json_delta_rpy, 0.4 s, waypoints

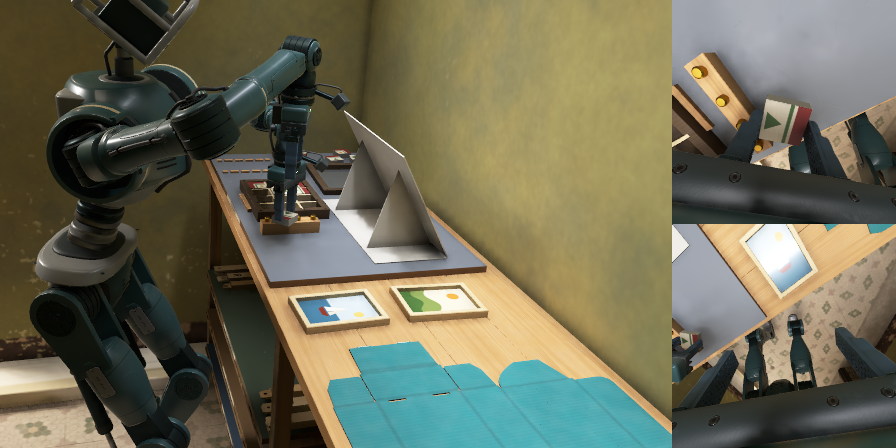R 398 -124 1175, 0 0 -100, 0 -100 0, 110. L 360 157 958, 1 -1 -100, -38 -92 0, 47. Base. Camera 508 -1411 1590, -1 92 -38, 100 5 8

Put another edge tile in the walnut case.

{"right": {"position": {"x": -0.1, "y": 0.0, "z": 0.1}}, "left": {"position": {"x": -50.1, "y": 141.2, "z": 0.8}, "rotation": {"roll": 0.8, "pitch": 0.3, "yaw": -24.5}, "grip": 0.34}, "base": {"forward": 0.1, "left": -0.1, "turn_left": 0.0}}
